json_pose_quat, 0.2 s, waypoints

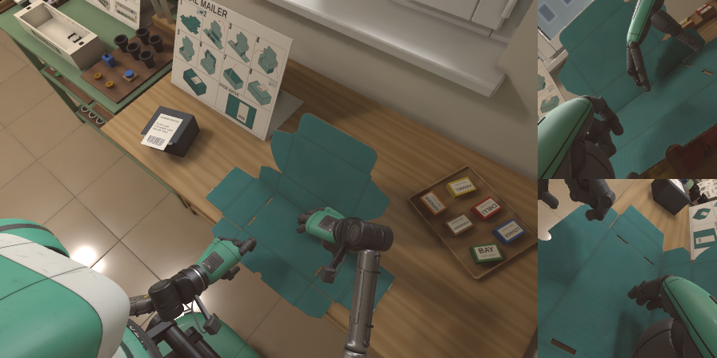R 519 -86 32, 3 -1 -100, 2 100 -1, 96, tips 15 -13 123, 21 106 124, 4 106 125, -13 107 122, -28 104 102. L 377 28 25, 45 -2 -89, -89 3 -45, 29, tips 16 -17 107, 16 -77 108, 6 -44 74, -10 -40 67, -21 -39 60. Base. Camera 257 -258 870, 33 39 -86, 66 -75 -9
{"right": {"position": [0.519, -0.086, 0.032], "rotation": [0.014, 0.010, 1.000, -0.003], "gripper": 0.096, "thumb": [0.015, -0.013, 0.123], "index": [0.021, 0.106, 0.124], "middle": [0.004, 0.106, 0.125], "ring": [-0.013, 0.107, 0.122], "little": [-0.028, 0.104, 0.102]}, "left": {"position": [0.377, 0.028, 0.025], "rotation": [0.159, -0.677, 0.699, -0.167], "gripper": 0.029, "thumb": [0.016, -0.017, 0.107], "index": [0.016, -0.077, 0.108], "middle": [0.006, -0.044, 0.074], "ring": [-0.010, -0.040, 0.067], "little": [-0.021, -0.039, 0.060]}, "base": [0.000, 0.000, 0.000]}

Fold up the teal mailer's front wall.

{"right": {"position": [0.519, -0.086, 0.017], "rotation": [0.016, 0.010, 1.000, -0.001], "thumb": [0.015, -0.012, 0.123], "ring": [-0.013, 0.107, 0.121], "little": [-0.028, 0.105, 0.102]}, "left": {"position": [0.379, 0.028, 0.007], "rotation": [0.166, -0.675, 0.698, -0.173], "thumb": [0.016, -0.016, 0.107], "index": [0.015, -0.077, 0.108], "middle": [0.006, -0.044, 0.075], "ring": [-0.010, -0.041, 0.066]}}
